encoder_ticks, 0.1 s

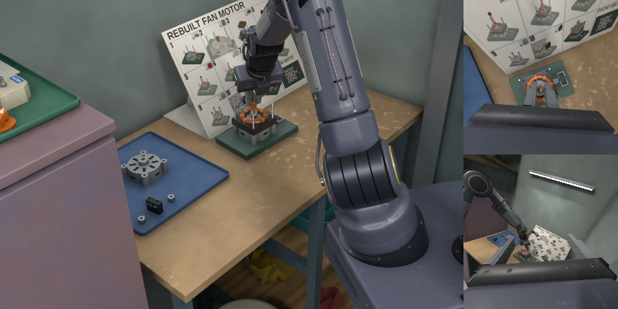R joints 11 -26 5 119 71 62 62, 349 -121 489, 55 83 -7, 78 -48 39, 110. L joints -20 34 -29 99 -7 23 2, 570 249 120, 44 2 -90, 4 -100 0, 15. Torso joints 570. Base. Camera -668 588 857, 80 -18 -58, -25 -97 -5
2170,1756,2101,3405,2851,2748,2757,110,1824,2430,1715,3179,1968,2307,2074,15,570,0,0,2048

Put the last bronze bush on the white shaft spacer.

2170,1756,2101,3405,2851,2748,2757,110,1829,2436,1717,3184,1969,2295,2073,9,570,0,0,2048
